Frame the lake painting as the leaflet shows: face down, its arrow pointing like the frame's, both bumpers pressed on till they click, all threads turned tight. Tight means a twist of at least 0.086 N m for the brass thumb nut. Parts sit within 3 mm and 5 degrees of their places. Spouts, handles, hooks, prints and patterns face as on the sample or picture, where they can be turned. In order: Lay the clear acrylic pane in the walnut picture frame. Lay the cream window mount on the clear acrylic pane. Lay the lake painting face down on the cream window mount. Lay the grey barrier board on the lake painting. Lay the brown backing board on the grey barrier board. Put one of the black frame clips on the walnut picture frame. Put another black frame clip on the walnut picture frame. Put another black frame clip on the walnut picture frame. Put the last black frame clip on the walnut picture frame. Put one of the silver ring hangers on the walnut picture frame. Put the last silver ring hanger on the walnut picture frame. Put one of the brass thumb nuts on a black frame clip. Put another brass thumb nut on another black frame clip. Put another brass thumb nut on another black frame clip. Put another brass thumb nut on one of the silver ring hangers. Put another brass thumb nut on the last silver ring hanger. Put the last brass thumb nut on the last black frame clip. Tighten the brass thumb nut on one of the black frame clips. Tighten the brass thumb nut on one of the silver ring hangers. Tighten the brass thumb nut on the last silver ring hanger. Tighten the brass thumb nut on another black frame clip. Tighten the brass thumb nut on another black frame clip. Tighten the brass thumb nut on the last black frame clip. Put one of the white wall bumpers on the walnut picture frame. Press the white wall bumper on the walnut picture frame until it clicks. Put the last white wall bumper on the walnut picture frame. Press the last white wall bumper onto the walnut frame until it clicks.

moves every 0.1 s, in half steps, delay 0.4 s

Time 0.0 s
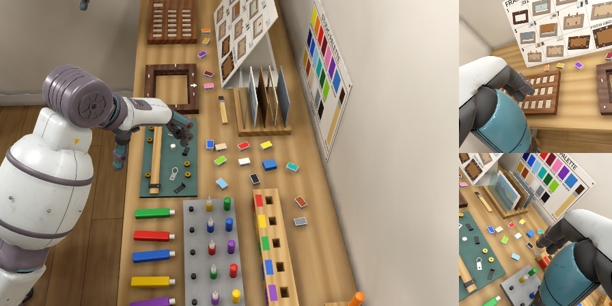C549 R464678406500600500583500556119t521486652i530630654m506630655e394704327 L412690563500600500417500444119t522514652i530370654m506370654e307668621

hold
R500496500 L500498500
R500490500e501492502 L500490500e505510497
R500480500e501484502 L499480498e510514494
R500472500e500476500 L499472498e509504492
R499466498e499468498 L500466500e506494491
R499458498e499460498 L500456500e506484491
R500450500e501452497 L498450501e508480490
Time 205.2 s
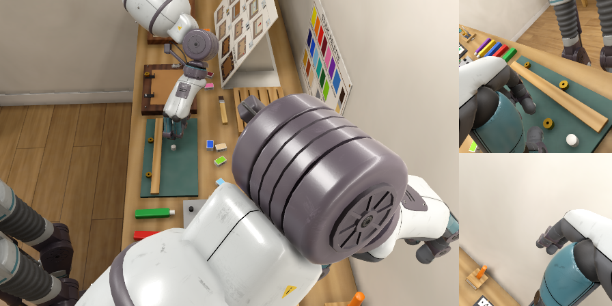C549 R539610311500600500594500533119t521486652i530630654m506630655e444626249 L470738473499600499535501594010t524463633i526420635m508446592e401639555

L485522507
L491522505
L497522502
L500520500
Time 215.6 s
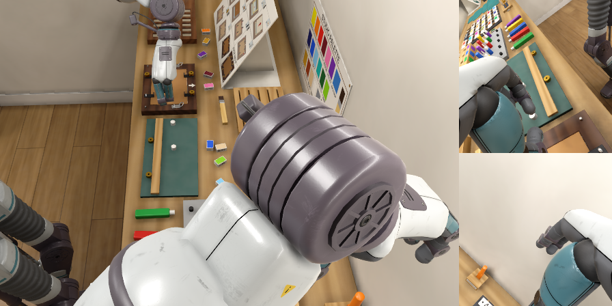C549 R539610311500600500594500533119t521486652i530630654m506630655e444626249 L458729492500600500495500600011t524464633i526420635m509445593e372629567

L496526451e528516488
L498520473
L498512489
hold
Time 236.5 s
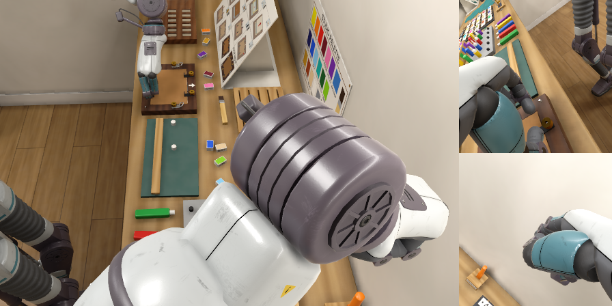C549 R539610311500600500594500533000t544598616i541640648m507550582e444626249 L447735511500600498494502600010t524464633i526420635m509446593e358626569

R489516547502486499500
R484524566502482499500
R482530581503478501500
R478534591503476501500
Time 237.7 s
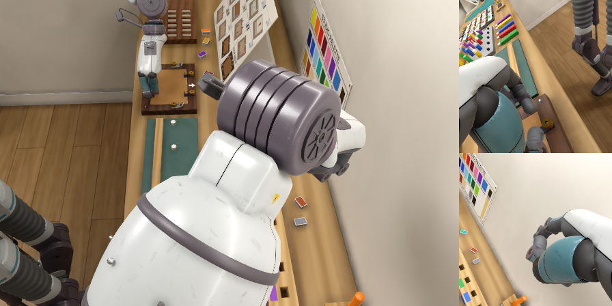C549 R530626351500600503575498566000t544596617i541636649m507550580e453634257 L447735511500600498494502600010t524464633i526420635m509446593e358626569

R478546591504474500500
R478546591504474500500
R479546588503474501500
R479548588503474501500e527550563
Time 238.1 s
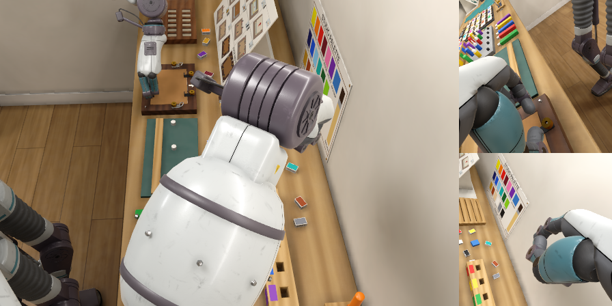C549 R526635371499600504561497579000t544596617i541636649m507550580e462644267 L447735511500600498494502600010t524464633i526420635m509446593e358626569

R479548588504474500500e524550565
R479550588503474498500e523546564
R479550588502476499500e521542565
R481550587503476501500
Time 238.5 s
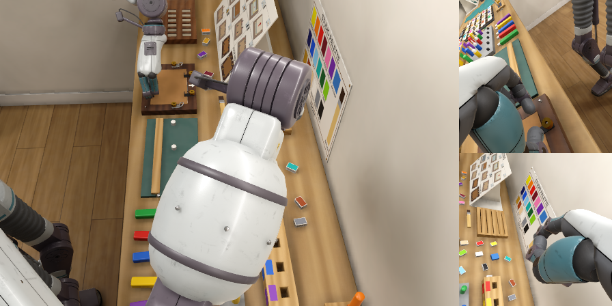C549 R521646391498600506544496590000t544596617i541636649m507550580e469654280 L447735511500600498494502600010t524464633i526420635m509446593e358626569

R481548587504474500500
R479554588504474500500
R481552587502476499500
R481552587502476499500
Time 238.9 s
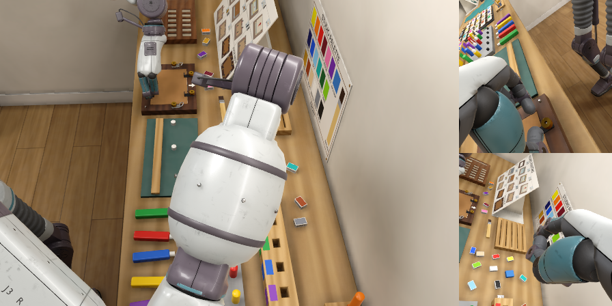C549 R517656411497600507526494596000t544596617i541636649m507550580e474663295 L447735511500600498494502600010t524464633i526420635m509446593e358626569

R480552585504474500500
R480554585504474500500
R480554585503474498500
R480554585503476498500
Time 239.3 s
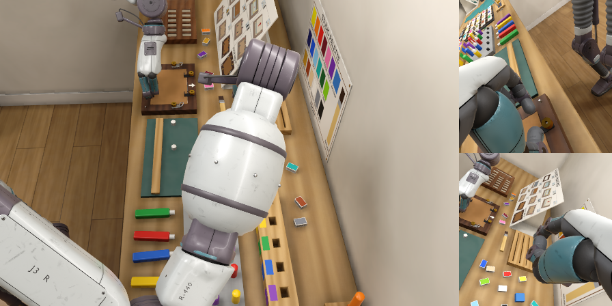C549 R513668430496600507507493600000t544596617i541636649m507550580e477671310 L447735511500600498494502600010t524464633i526420635m509446593e358626569

R481554584503476501500
R481556584503474501500
R481556584503474498500
R480556583503476498500
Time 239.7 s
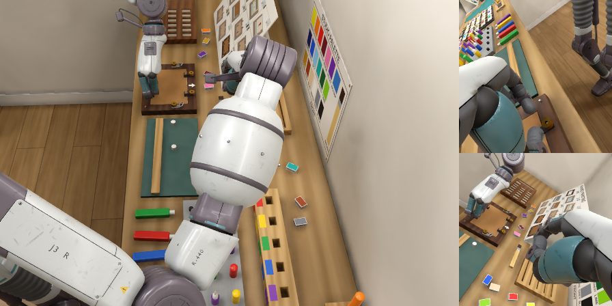C549 R509680449495599509487491599000t544596617i541636649m507550580e479676326 L447735511500600498494502600010t524464633i526420635m509446593e358626569

R480556583503476498500
R480558583503474498500
R481560584502474499500
R483560583502476499500
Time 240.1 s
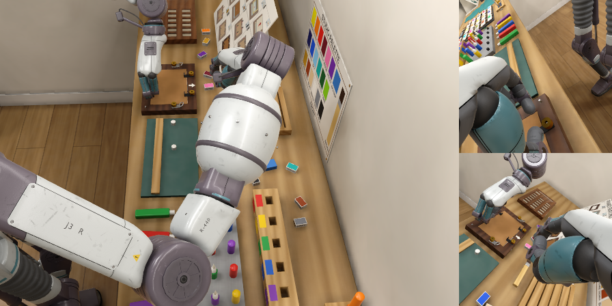C549 R505693468493599509468489594000t544596617i541636649m507550580e479680343 L447735511500600498494502600010t524464633i526420635m509446593e358626569

R482560581503476498500
R481560580503476498500
R481560580503476498500
R482562577502474499500
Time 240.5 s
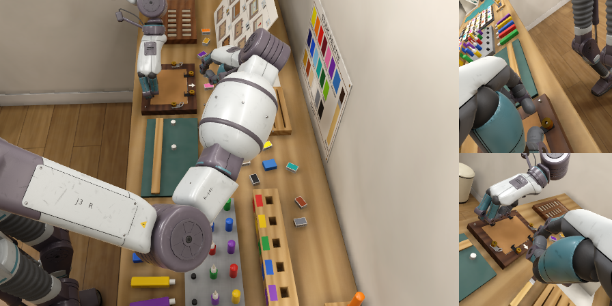C549 R501706486492599509450488586000t544596617i541636649m507550580e479681361 L447735511500600498494502600010t524464633i526420635m509446593e358626569

R483558572502476499500
R485548563503482498500
R489536544502488499500e494480555
R494522525502492499500e507476531
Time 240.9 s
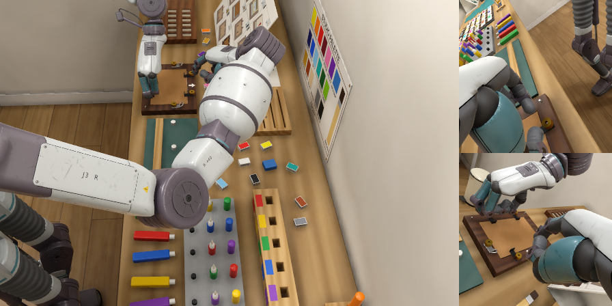C549 R497720503490599509434487574000t544596617i541636649m507550580e476679382 L447735511500600498494502600010t524464633i526420635m509446593e358626569

R500508512e509482511
Re504494502
hold
hold
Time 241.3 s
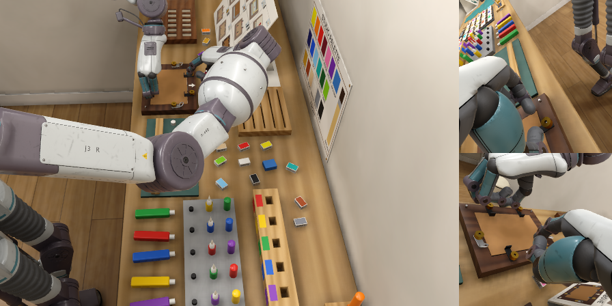C549 R495728514489599509427486566000t544596617i541636649m507550580e475674395 L447735511500600498494502600010t524464633i526420635m509446593e358626569

R501510502499498498500
R503522505499496498500e505490511
R504532507500496500500e508482516
R507536507500496500500e506480517
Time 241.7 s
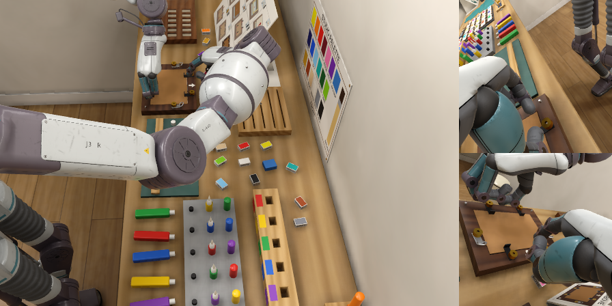C549 R495728514489599509426486566000t544596617i541636649m507550580e475673395 L447735511500600498494502600010t524464633i526420635m509446593e358626569

R506530506e504484514
R501522502e501492506
R500510500e501496502
hold
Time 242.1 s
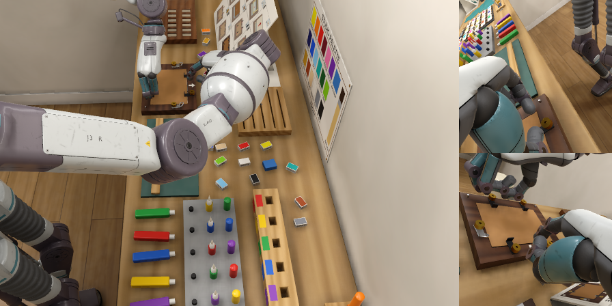C549 R496735516490599509424487564000t544596617i541636649m507550580e476670399 L447735511500600498494502600010t524464633i526420635m509446593e358626569

hold
R498504501
R500510500
R500518500
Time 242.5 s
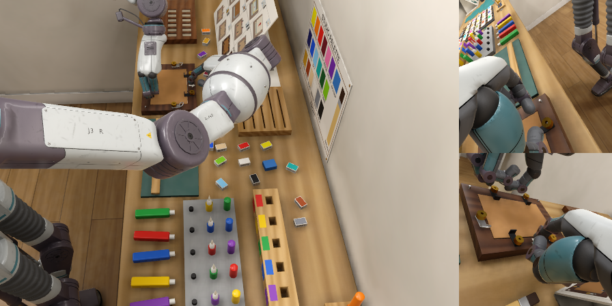C549 R496737516490599509424487564000t544596617i541636649m507550580e476668400 L447735511500600498494502600010t524464633i526420635m509446593e358626569

R502518499
R502516499
R502520496i499499501
R504522495i499497501
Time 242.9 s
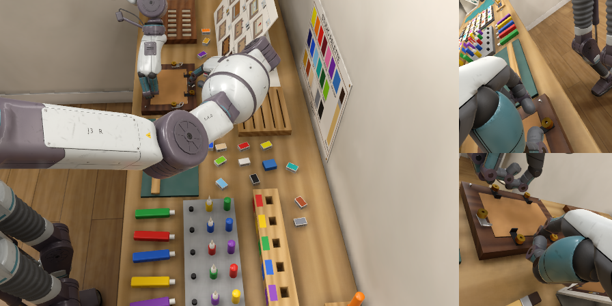C549 R496740516490599509424486564000t544596617i541637649m507550580e476669401 L447735511500600498494502600010t524464633i526420635m509446593e358626569

R504524495i499496502
R503526498i499493503
R503526498i499493503
R501526497
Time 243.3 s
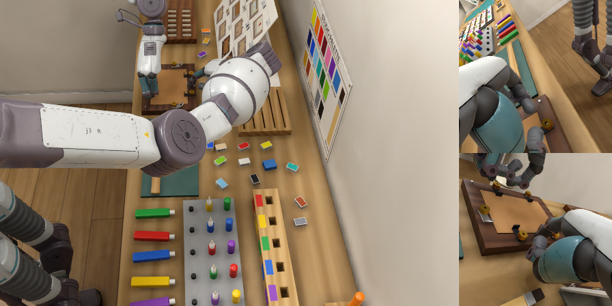C549 R497741515487599510424484563000t544596617i540641648m507550580e475669402 L447735510500600498494502600010t524464633i526420635m509446593e358626569

R501526497i499490504
R502528499i499486506
R500528500i499484507
R500528500i499483507
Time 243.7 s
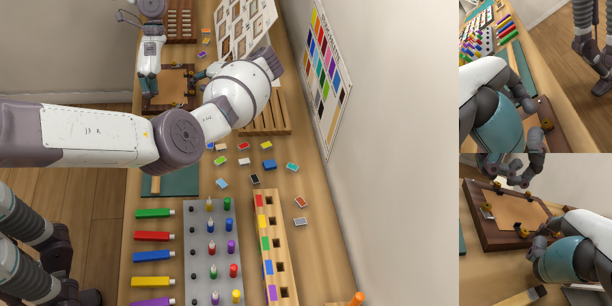C549 R497742515485598512425481563000t544596617i540644646m507550580e474669402 L446735510500600498494502600010t524464633i526420635m509446593e358626569

Ri499481507
Ri499481508
Ri499479508
Ri499478508
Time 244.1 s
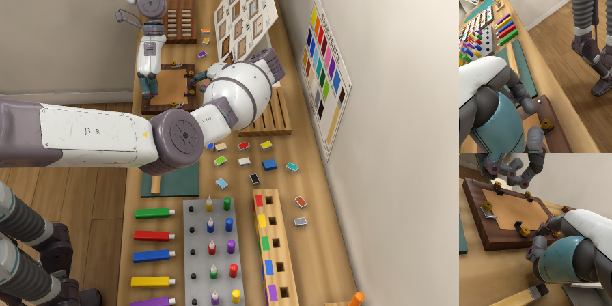C549 R497743515484598513425479563000t544596617i540645646m507550580e474669403 L446735510500600498494502600010t524464633i526420635m509446593e358626569

Lt500499500i500502500
R502532499 L503500505500494500500t500500499i500501500
Ri498478508 L501500506500486500500t500498499i500503499m500500498
Ri498477508 L501500509500476500500t499498500i500502500m500499500
Ri498476508 L502500511500466500500t500499500i500502499e470482504
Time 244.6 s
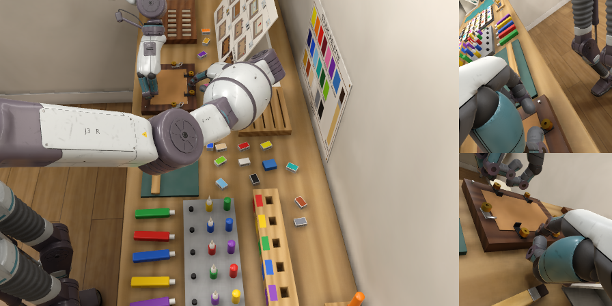C549 R497742515483598513425479563000t544596617i541643647m507550580e474670403 L446735510500600498494502600010t524463633i526420635m509446593e358626569

Ri498475508 L502500511499458498500t500498499i500503499m500500497
Ri498474508 L502500511499452498500t500499500i500500501m500500501
Ri497473508 L500504512499450498500i500501500m500501500
Ri497472508 L500504512499450498500i500499501m500500502
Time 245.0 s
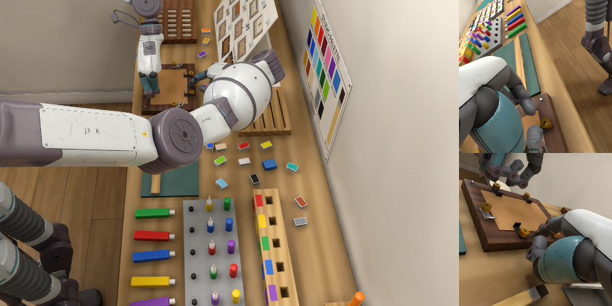C549 R497742515483598513425478563000t544596617i541642647m507550580e473670403 L446735511500600499477501597007t524462633i526422635m509445592e354624570

Ri497471508 L502504511499454498500
Ri497470508 L501504509500460500500
Ri497469508 L501506506500472500500
Ri497469508 L503504505499482498500
